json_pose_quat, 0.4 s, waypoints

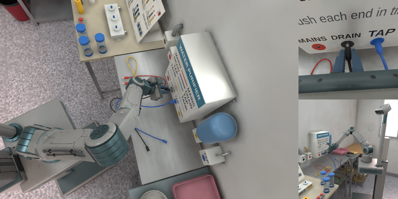R 680 -47 168, 76 -24 -61, -31 -95 -1, 13. Base. Camera 336 -258 1033, 26 23 -94, 84 -53 10
{"arm": {"position": [0.680, -0.047, 0.168], "rotation": [0.064, 0.886, -0.142, 0.437], "gripper": 0.013}, "base": [0.000, 0.000, 0.000]}

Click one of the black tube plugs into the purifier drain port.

{"arm": {"position": [0.699, -0.054, 0.169], "rotation": [0.064, 0.885, -0.141, 0.440], "gripper": 0.000}, "base": [0.000, 0.000, 0.001]}
